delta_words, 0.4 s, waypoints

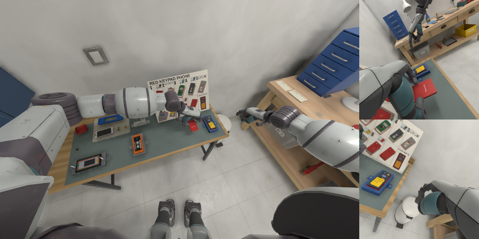R 430 663 418, 0 100 -1, -15 1 99, 0, tips 44 96 117, 40 136 150, 7 50 80. L 83 675 421, 3 100 -9, -94 0 -35, 25, tips 24 -26 133, 25 -90 135, 9 -54 84. Base. Head 2 56. Camera 758, 0 83 56, 100 0 0

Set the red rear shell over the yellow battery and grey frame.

R right 0 tipaway 0 open 1t500500500i500499500m500500500 L right 91 down 16 away 30 tipaway 0 close 15t500498499i500503499m500500500 B500500500 E499500
